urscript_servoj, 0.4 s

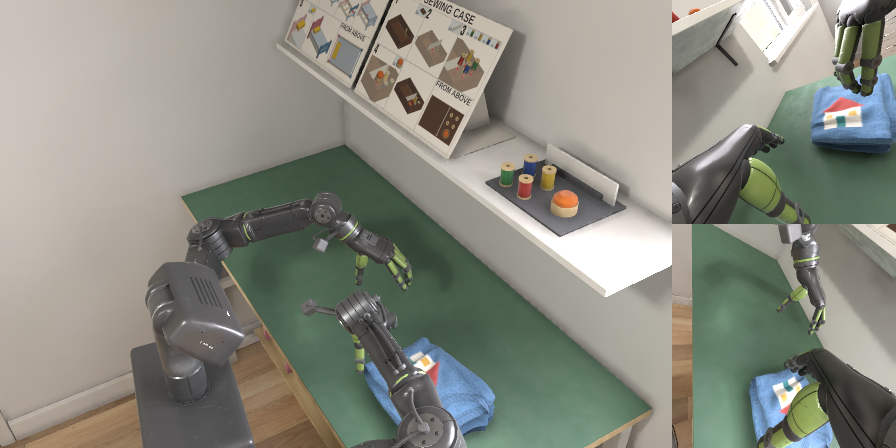R joints 108 10 -88 105 82 -64 47, 384 130 189, 0 -1 -100, 58 81 -1, 96, tips 15 -11 123, 21 104 125, 4 105 126, -12 106 122, -28 104 103. L joints 74 75 -57 103 99 -63 -13, 493 322 173, 12 -9 -99, -77 62 -15, 96, tips 15 11 123, 21 -103 125, 4 -106 126, -12 -104 122, -27 -103 103. Torso joints 301. Base. Camera 51 -816 1239, 23 77 -59, 94 -33 -6
servoj([1.8773, 0.1804, -1.5285, 1.8298, 1.4387, -1.1196, 0.8119]) # right
rq_move(0) # right
set_thumb([0.015, -0.011, 0.123]) # right
set_index([0.021, 0.104, 0.125]) # right
set_middle([0.004, 0.105, 0.126]) # right
set_ring([-0.012, 0.106, 0.122]) # right
set_little([-0.028, 0.104, 0.103]) # right
servoj([1.2952, 1.3077, -1.0026, 1.7920, 1.7311, -1.0967, -0.2303]) # left
rq_move(0) # left
set_thumb([0.015, 0.011, 0.123]) # left
set_index([0.021, -0.103, 0.125]) # left
set_middle([0.004, -0.106, 0.126]) # left
set_ring([-0.012, -0.104, 0.122]) # left
set_little([-0.027, -0.103, 0.103]) # left
set_torso([0.301])
set_base([0.000, 0.000, 0.0000])

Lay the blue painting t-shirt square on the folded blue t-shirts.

servoj([1.9353, 0.3776, -1.5086, 1.9960, 1.4428, -1.1903, 0.9375]) # right
set_thumb([0.015, -0.013, 0.123]) # right
set_index([0.021, 0.106, 0.125]) # right
set_middle([0.004, 0.106, 0.125]) # right
set_ring([-0.012, 0.107, 0.122]) # right
set_little([-0.028, 0.104, 0.102]) # right
servoj([1.3250, 1.3690, -0.9913, 1.8897, 1.6548, -1.1177, -0.0395]) # left
set_thumb([0.015, 0.012, 0.123]) # left
set_index([0.021, -0.106, 0.124]) # left
set_middle([0.004, -0.106, 0.125]) # left
set_ring([-0.012, -0.107, 0.121]) # left
set_little([-0.028, -0.105, 0.103]) # left
set_torso([0.302])
set_base([0.000, 0.000, 0.0002])
